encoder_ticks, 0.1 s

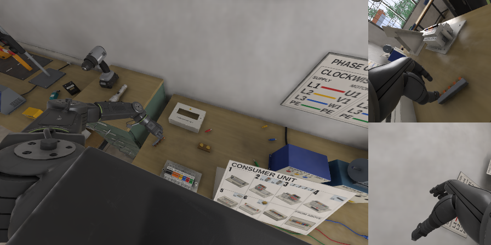R joints 4 76 46 132 56 -66 136, 449 -381 1532, 85 52 7, 53 -84 -15, 81, tips 13 -10 103, 18 89 104, 3 89 105, -11 90 102, -24 88 86. L joints 41 56 -86 67 135 -57 -133, 384 298 844, 9 -18 -98, 31 94 -15, 15, tips 12 -20 104, 13 -59 106, 5 -36 62, -8 -34 56, -18 -33 50. Torso joints 898. Base. Head 22 58. Camera 117 26 1554, 49 20 -85, 38 -93 0
2090,2909,2572,3545,2691,1299,3599,81,13,-10,103,18,89,104,3,89,105,-11,90,102,-24,88,86,2515,2682,1075,2813,3583,1399,535,15,12,-20,104,13,-59,106,5,-36,62,-8,-34,56,-18,-33,50,898,0,0,2048,2299,2707

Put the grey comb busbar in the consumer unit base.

2090,2909,2572,3545,2690,1299,3599,81,13,-10,103,18,89,104,3,89,105,-11,90,102,-24,88,86,2513,2675,1073,2805,3576,1402,532,15,12,-20,104,13,-59,105,5,-36,63,-8,-34,56,-18,-33,50,898,0,0,2048,2298,2707
